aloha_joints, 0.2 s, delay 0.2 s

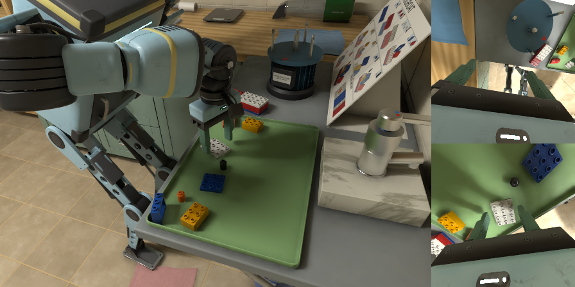R joints 140 35 -113 109 103 -75 92, 478 -156 35, -1 0 -100, -40 -92 0, 61. L joints 159 47 -99 88 -63 111 -135, 482 294 301, 0 0 -100, 0 -100 0, 110. Torso joints 377. Camera 717 -649 475, -34 69 -63, 91 40 -5
[2.779, 0.813, -1.720, 1.541, -1.091, 1.940, -2.359, 1.00, 2.441, 0.616, -1.976, 1.900, 1.800, -1.307, 1.606, 0.55, 0.377]

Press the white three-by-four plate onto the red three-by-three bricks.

[2.779, 0.813, -1.720, 1.541, -1.091, 1.940, -2.359, 1.00, 2.414, 0.611, -1.986, 1.904, 1.769, -1.285, 1.620, 0.55, 0.377]
